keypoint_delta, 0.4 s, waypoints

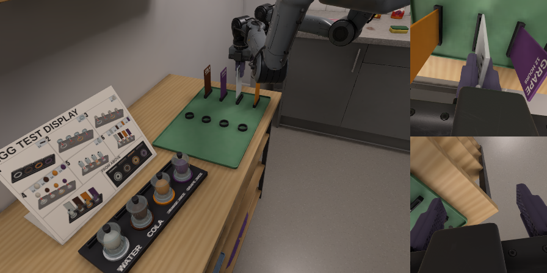R 254 527 1273, 0 100 0, 81 0 58, 94. L 135 529 1101, 0 100 0, -91 0 41, 7. Base. Camera 680, -3 63 78, 100 4 0

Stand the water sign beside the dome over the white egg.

R500500500 L423478381506499496492499501 B500500500
